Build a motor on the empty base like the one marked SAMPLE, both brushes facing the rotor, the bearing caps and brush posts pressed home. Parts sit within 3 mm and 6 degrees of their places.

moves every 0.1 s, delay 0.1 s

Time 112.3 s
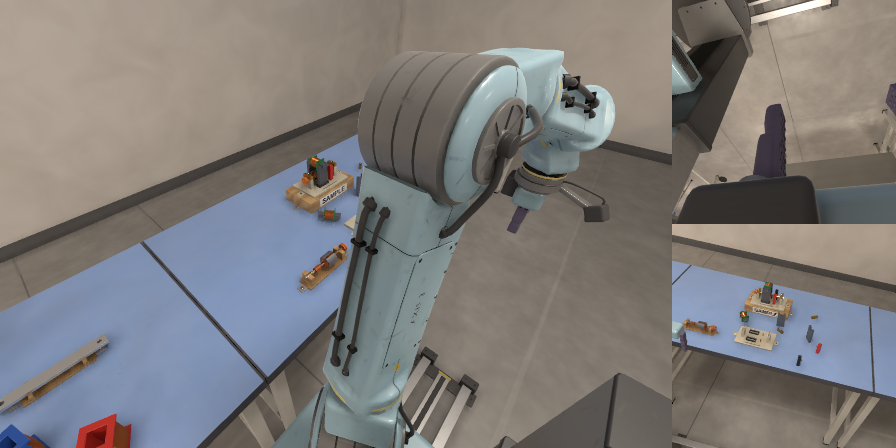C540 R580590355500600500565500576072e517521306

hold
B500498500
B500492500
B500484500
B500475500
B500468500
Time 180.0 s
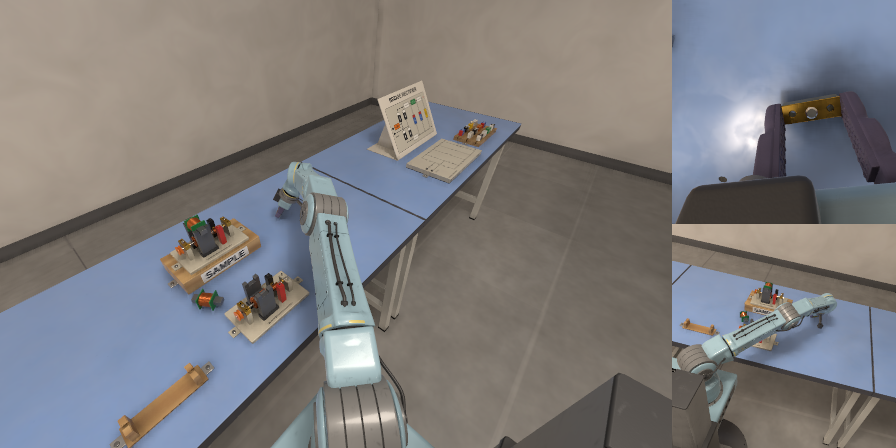C540 R442668461450587504508500600039e491604383

R509486464500490500500
R511487458500487500500
R513487452500484500500
R513489450499483500500
R513490450499482500500
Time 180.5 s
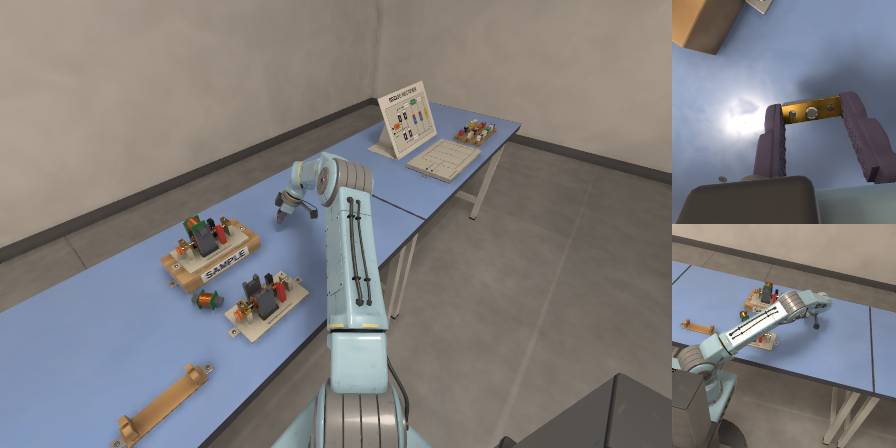C540 R447660441450587494487499599039e503579377

R513491451499482500500
R513492452499482500500
R513493451499481500500
R513494452500481500500
R514494451500482501500
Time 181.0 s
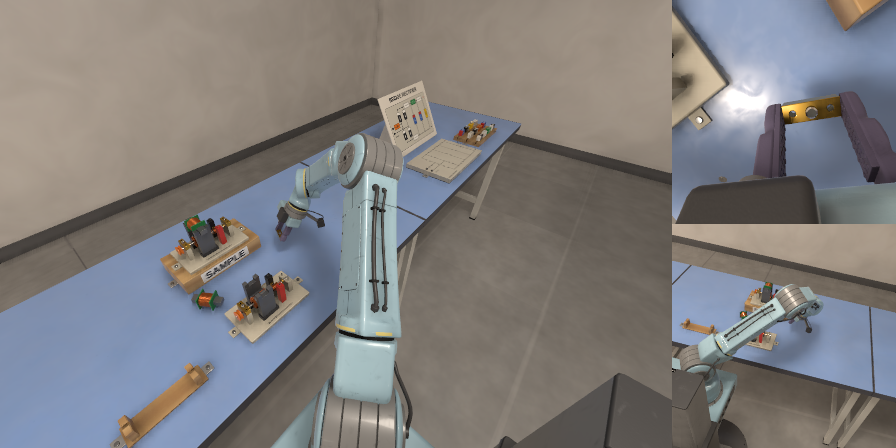C540 R455655414455587477454499589039e514564368

R515495449499483500500
R514496451499484500500
R512498455499486500500
R510500463499490500500
R508503472500493500500
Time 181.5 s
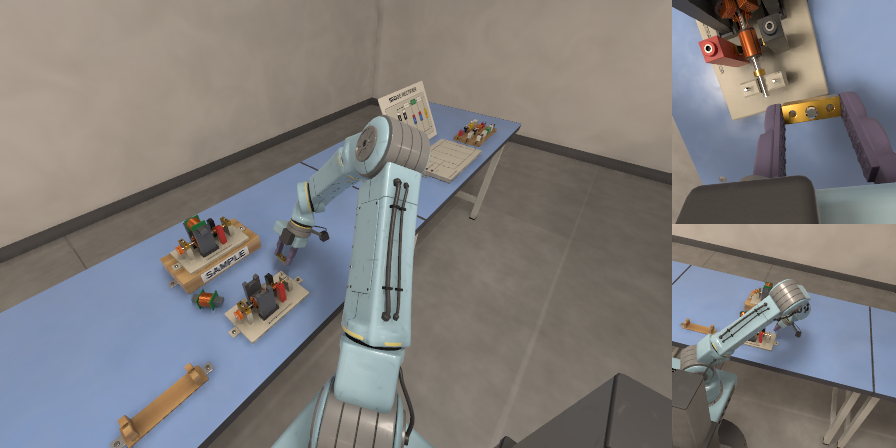C540 R462653387464587465429499571039e520553359

R505504482500495500500
R502502492
hold
hold
hold
hold
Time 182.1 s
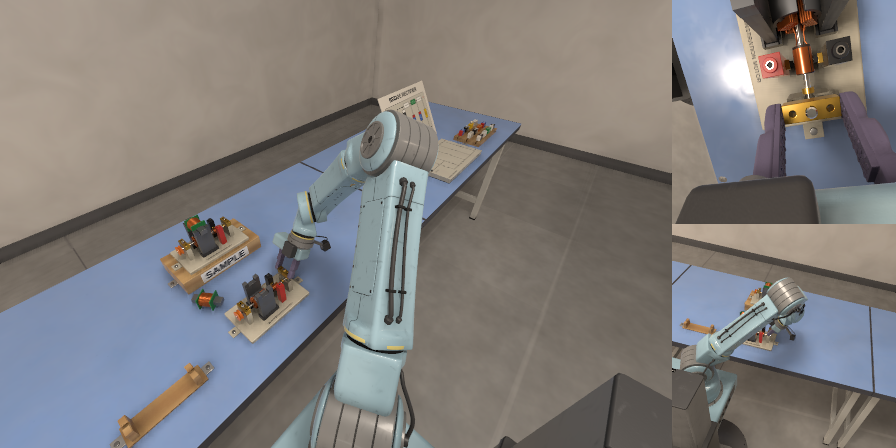C540 R465654378467586462424499565039e522551357

R500500501
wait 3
R500503500
R499506500499500499500
R499507500
R499507500
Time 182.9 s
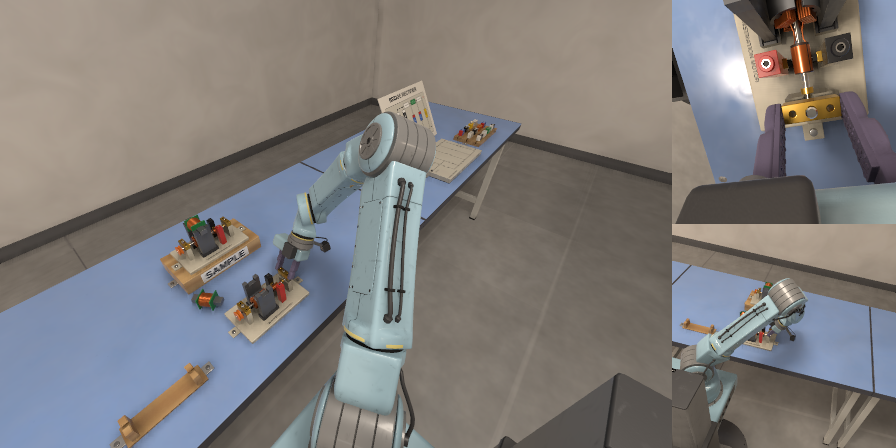C540 R464656378468586461424501565039e521552358

R500507500
R499509500
R499509499
R498511499
R498512499
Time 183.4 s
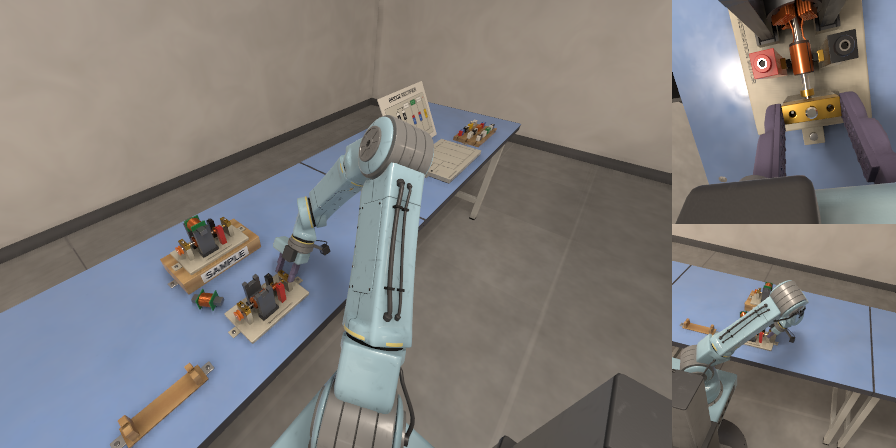C540 R464658379467586462424499565040e521554360

R498512499
R499508500
R499503500
R499499501
R500496501
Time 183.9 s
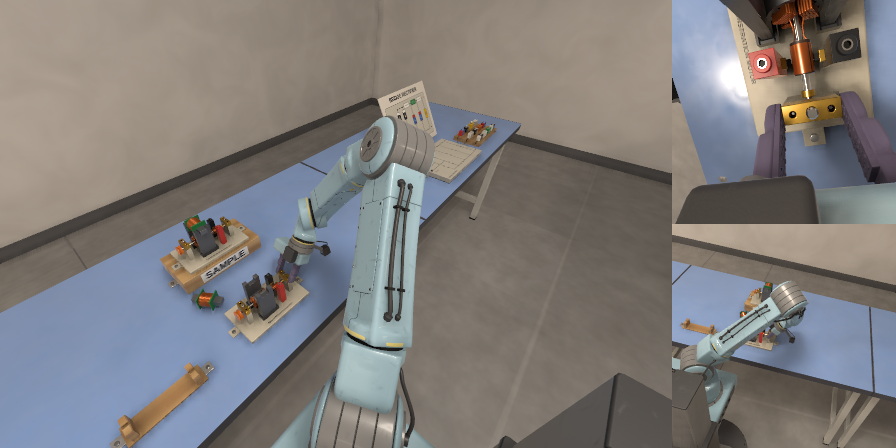C540 R464658378467586462424500565040e522554360

hold
hold
hold
R500497501
R500494501
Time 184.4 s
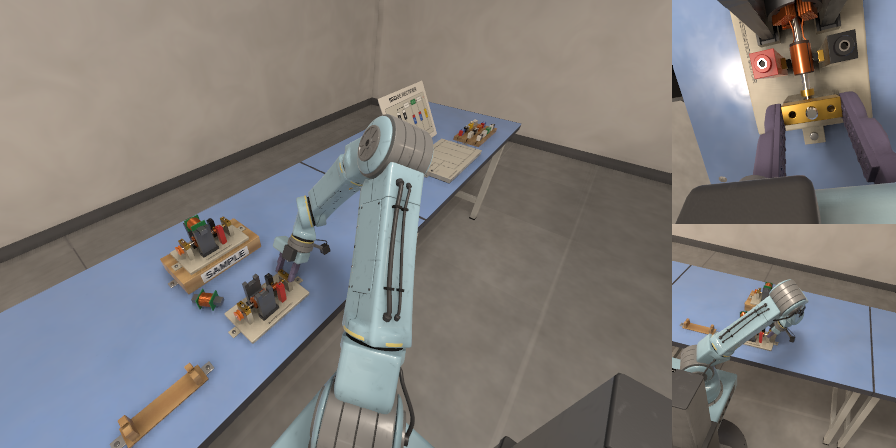C540 R464658378468586461424501565039e521553359

R500492500
R500491500
hold
hold
R500500500
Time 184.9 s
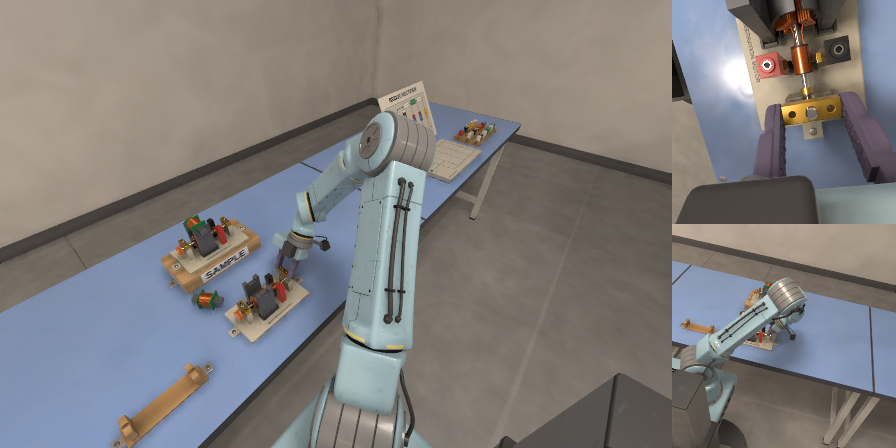C540 R464654378468586461424501565039e521551357

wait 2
R500503500
R500506500
R500508500
R500508500
hold
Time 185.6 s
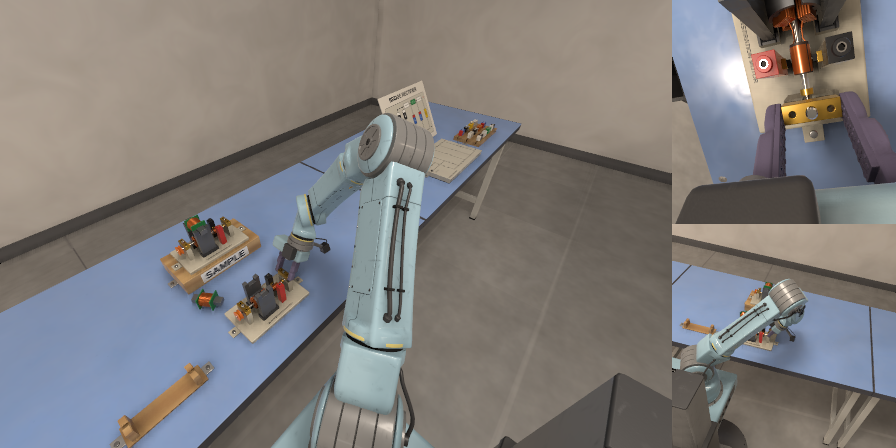C540 R464657378468586461424501565039e521553359

hold
hold
R500503500
R499507500
R499510499
R498513498
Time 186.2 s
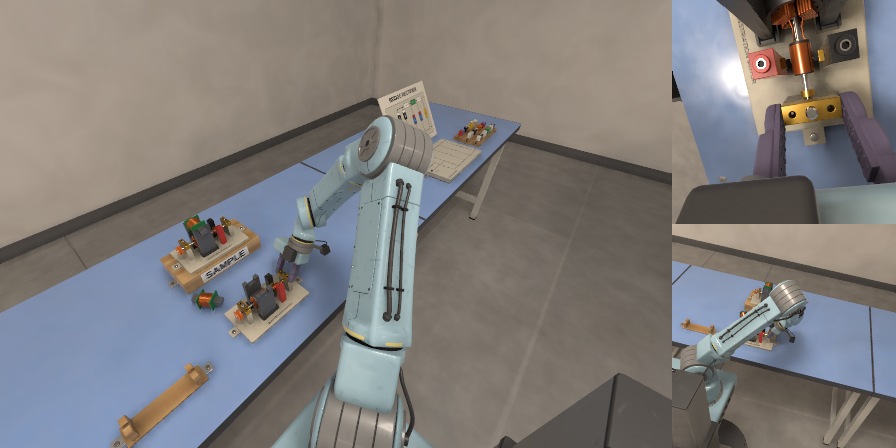C540 R464658378467586461424500565039e521554360

R498514498
R498514498
R498510499
R499506500
hold
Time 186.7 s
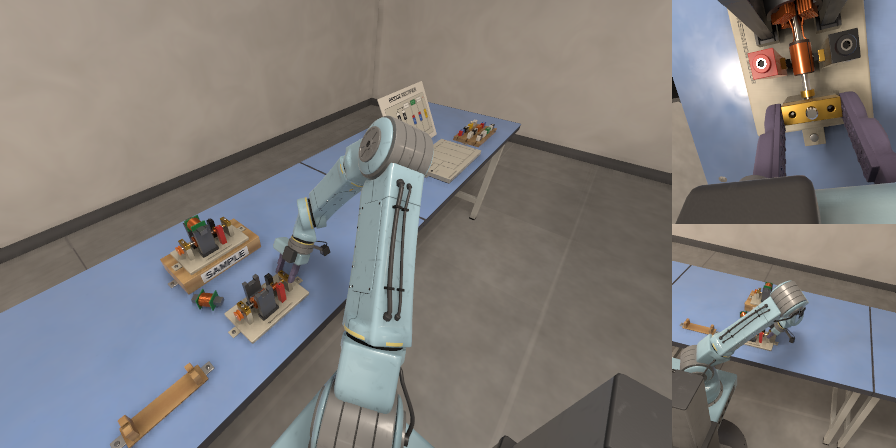C540 R464659379467586462424500565039e521554360

R499505500
hold
hold
R499501500
R499498500
R499497500
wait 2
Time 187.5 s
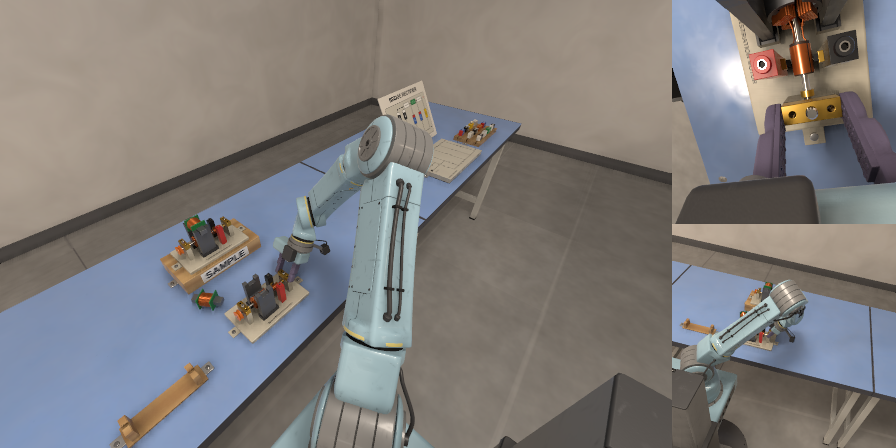C540 R464658378468586461424501565039e521553360

R499498500
R499495500
R499492500
R499491500
R500494500
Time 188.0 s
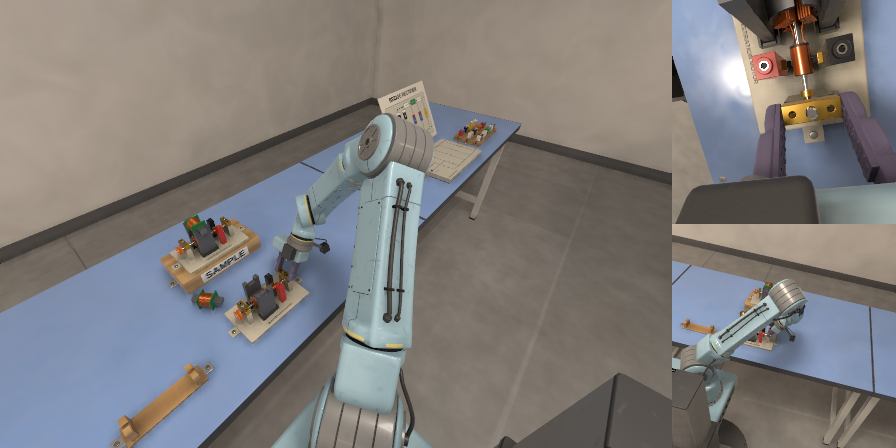C540 R464656378468586461424501565039e521552358

hold
hold
R501503501
R501506501500499501500
R501508501
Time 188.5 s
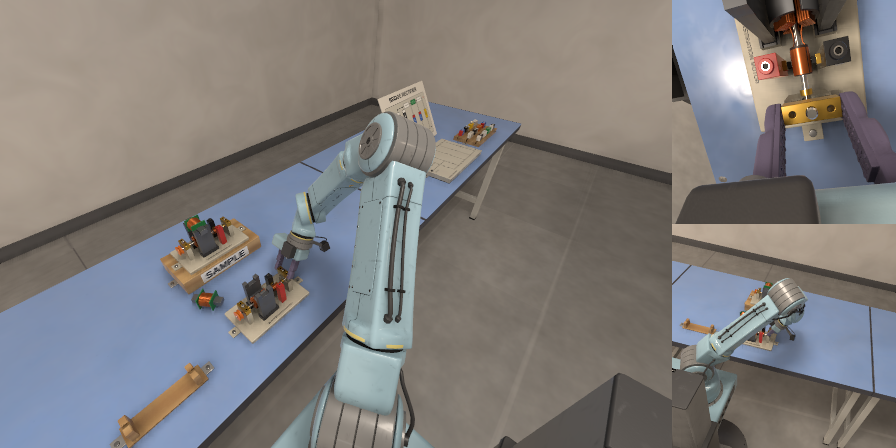C540 R464655378468586461424501565039e521552358

R501508500
R500505500
hold
hold
R500503500
R499507500
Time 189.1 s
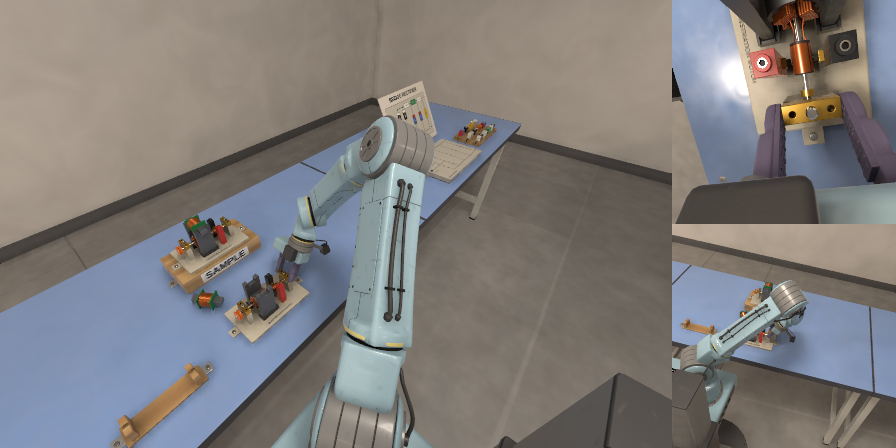C540 R464658378467586461424500565039e522554360

R498511499
R498516498
R497517498
hold
R498513498
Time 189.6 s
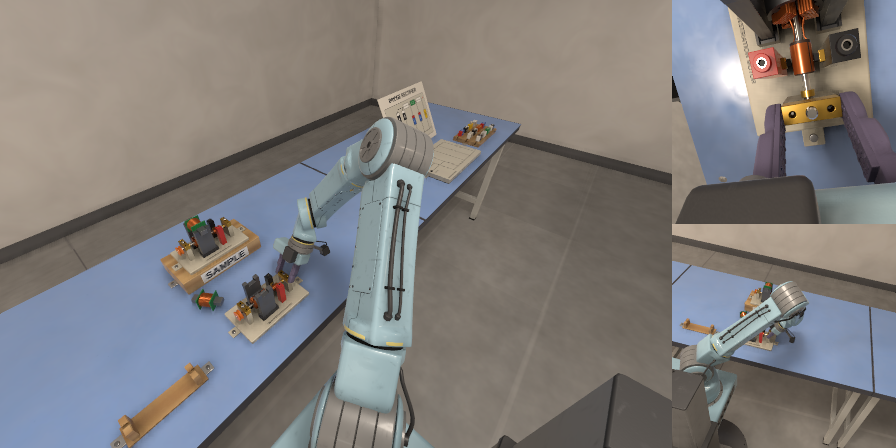C540 R464659379467586461424500565039e521555361

R499508499
R499507499
hold
hold
R499502500
R499499500
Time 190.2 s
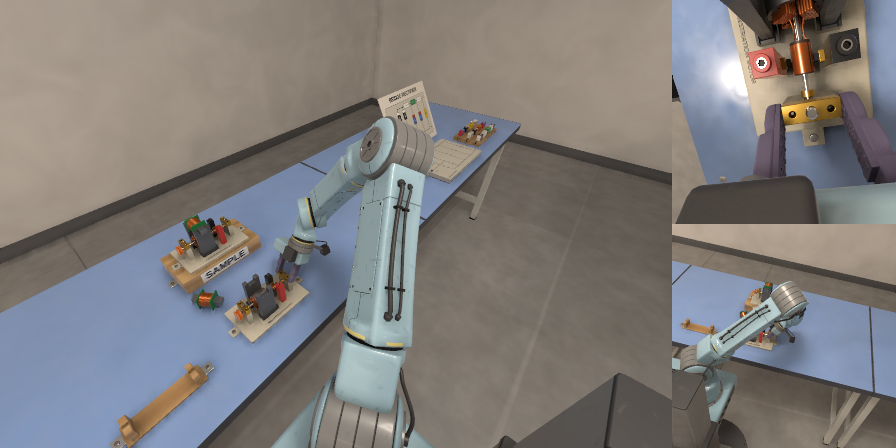C540 R464658379467586461424500565039e522554360

R499498499
hold
hold
R499497500500500500500
R499494500
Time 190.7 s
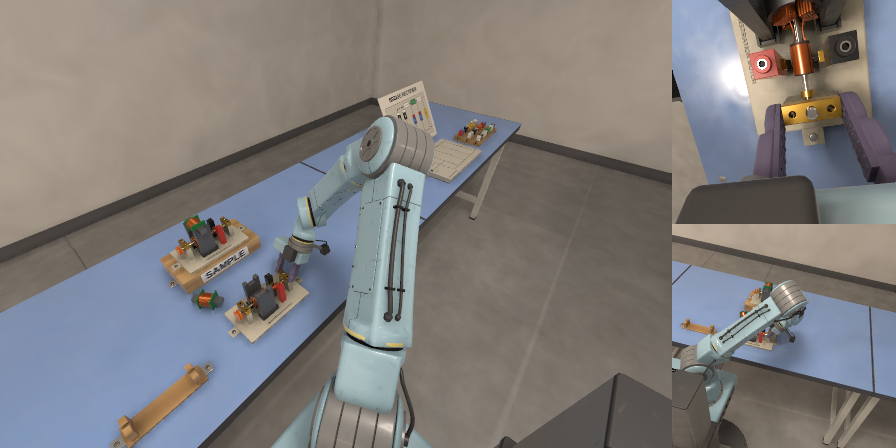C540 R464658378467586461424500565039e521554360

R499492500
R499492500
R500495500
hold
hold
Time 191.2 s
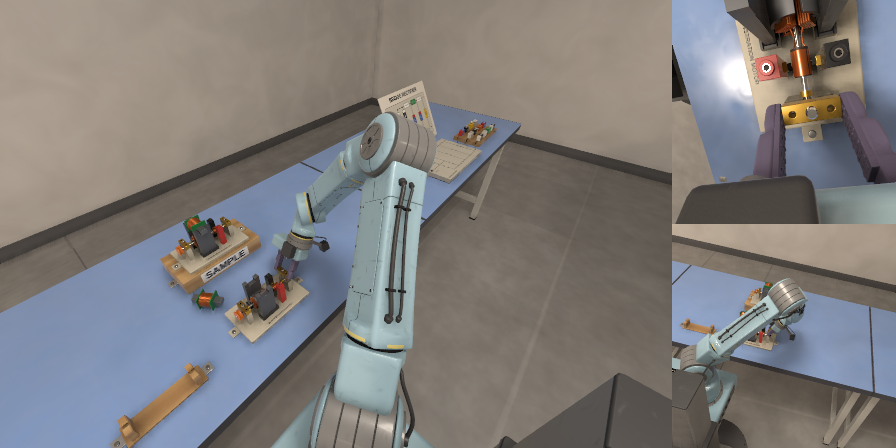C540 R464655378467586461424500565039e521552358

R501503500
R502505501
R501507501
R500507500
R500505500
R500502500501500500500
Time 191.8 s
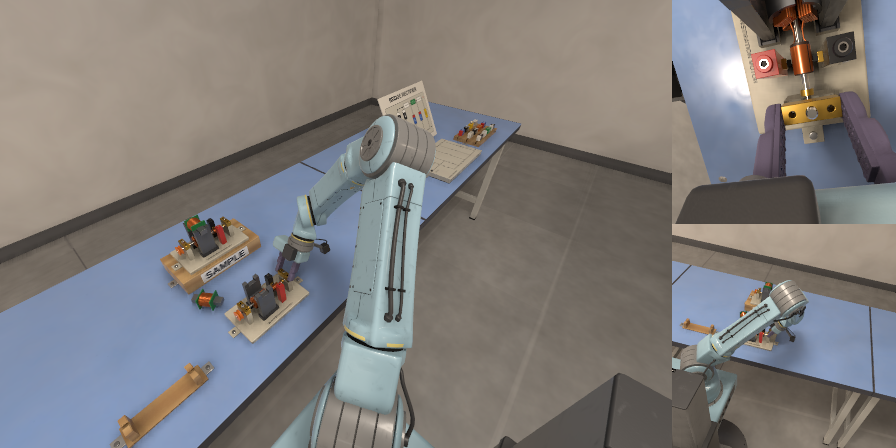C540 R464657378467586461424500565039e522554359

hold
hold
R500503500
R499507500
R498512498
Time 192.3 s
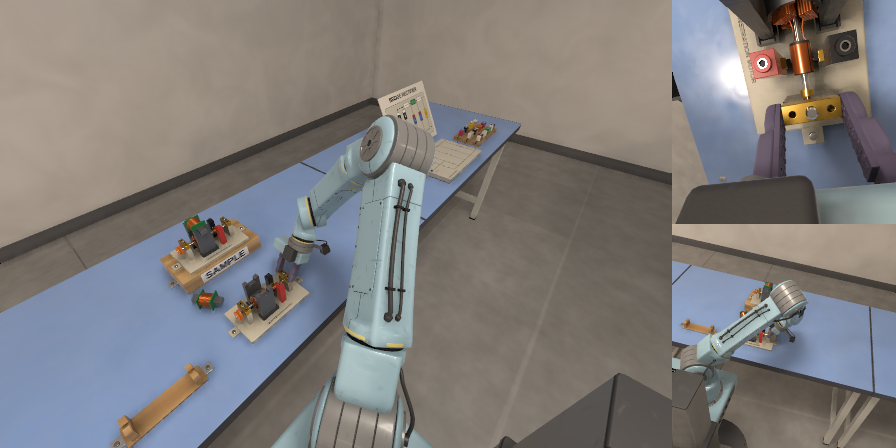C540 R464658378467587462424500565039e522554360

R497518497
R497520497
hold
R498515498
R499509499
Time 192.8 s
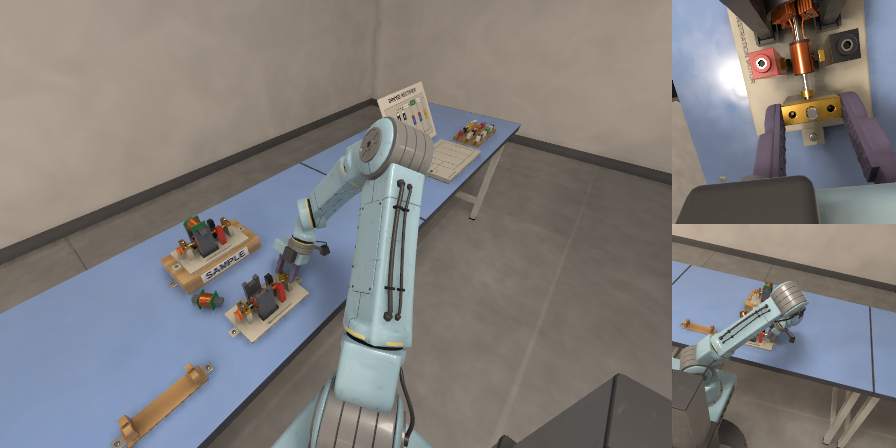C540 R464659379467586462424499565039e521555361

R499508499
hold
hold
R499503499
R499499499
R499498499
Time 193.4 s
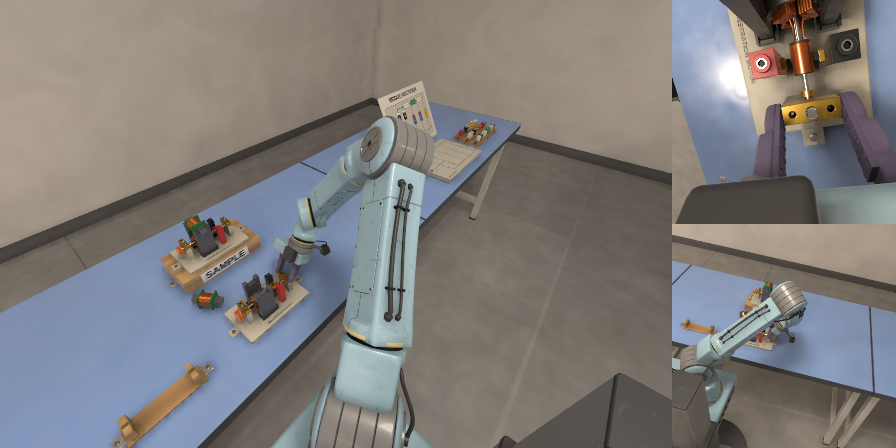C540 R464658378467586462424499565039e522554360

hold
hold
hold
R499501500499499500510
R499502500499499500509
R499501499500500500500
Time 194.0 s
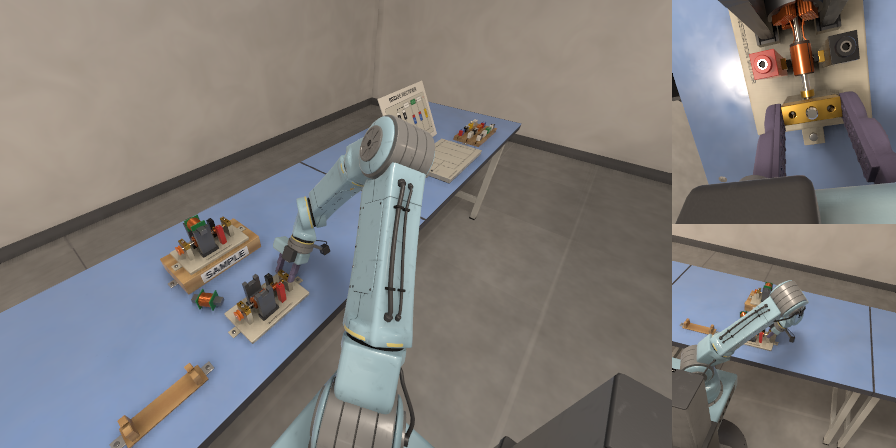C540 R464658378467586462424500565040e521554360

hold
R500500500501500500500
R502500501505500495500
R503499500510501490500
R502499499512501489500
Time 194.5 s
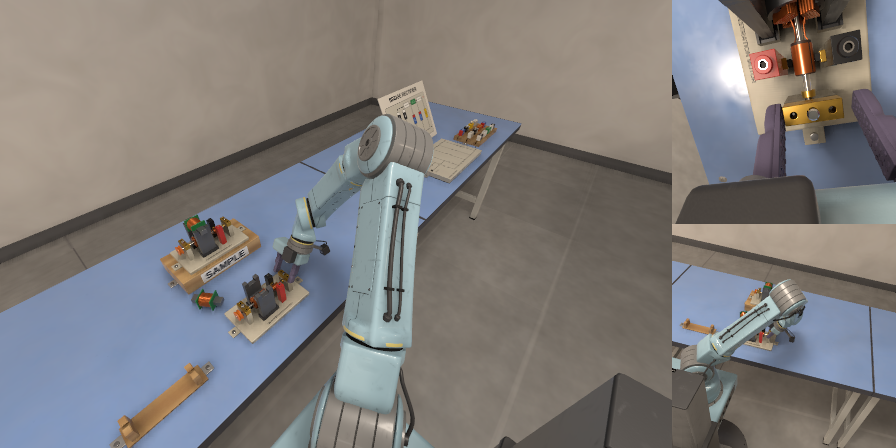C540 R464658378470589464424500565049e519552358

R502500500513500489500
R500501501513499489500
R499501500513499489500
R501501501513500488500
R500500500512500489500
